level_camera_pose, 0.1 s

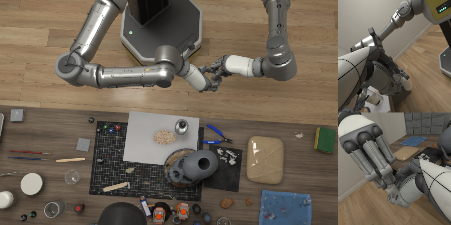R 180 997 335, 64 67 37, 44 7 -89, 21, tips 15 31 134, 26 68 136, 7 69 135, -11 47 60. L 197 953 338, -30 95 -1, 92 29 -25, 19, tips 16 -33 134, 26 -68 136, 7 -69 135, -11 -43 71. Camera 1111, 0 98 19, 100 0 0
R545749334564567537544507411021t500500500i500500500m500500500r500500500 L549738334470595499592529475019t500500500i500500500m500500500r500500500

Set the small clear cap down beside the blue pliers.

R545749334564567537544507411007t498514496i499494498m499493497r500499500 L549738335471596499593528475018t500499500i500501500m500501500
